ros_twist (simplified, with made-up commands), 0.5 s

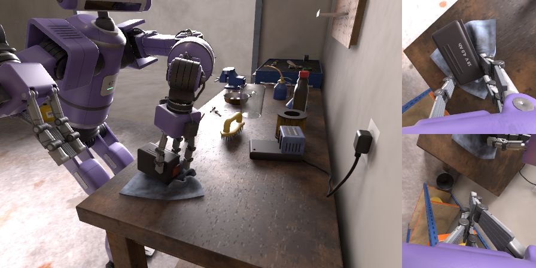R 421 -505 212, 56 4 -82, 78 32 55, 0. L 500 -274 75, -23 0 -97, 37 93 -8, 61. Camera 808 -778 424, -35 84 -42, 92 38 -2

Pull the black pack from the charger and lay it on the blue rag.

right_twist: {linear: {x: 0.000, y: 0.000, z: 0.000}, angular: {x: 0.00, y: 0.00, z: 0.00}}
right_gripper: {position: 0.000}
left_twist: {linear: {x: -0.010, y: 0.000, z: 0.007}, angular: {x: -0.04, y: -0.33, z: -0.01}}
left_gripper: {position: 0.052}
